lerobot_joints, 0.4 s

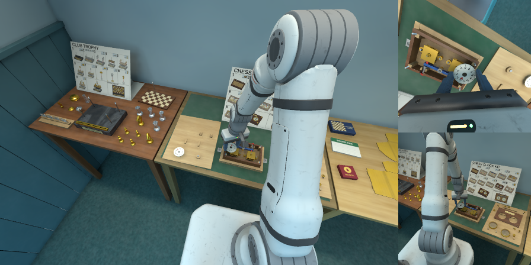R joints -15 31 126 1 23 -15, 462 112 86, 0 1 -100, -49 87 1, 53. Torso joints 520. Base. Camera -3 166 764, 60 13 -79, 21 -98 0
{"j1.pos": -15.3, "j2.pos": 30.6, "j3.pos": 126.3, "j4.pos": 1.5, "j5.pos": 22.8, "j6.pos": -15.1, "grip.pos": 48, "t1.pos": 519.6, "forward.pos": 0.0, "left.pos": 0.0, "turn_left.pos": 0.0}

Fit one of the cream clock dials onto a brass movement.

{"j1.pos": -12.1, "j2.pos": 33.1, "j3.pos": 125.8, "j4.pos": 0.6, "j5.pos": 21.0, "j6.pos": -24.8, "grip.pos": 42, "t1.pos": 519.6, "forward.pos": 0.0, "left.pos": 0.0, "turn_left.pos": 0.0}
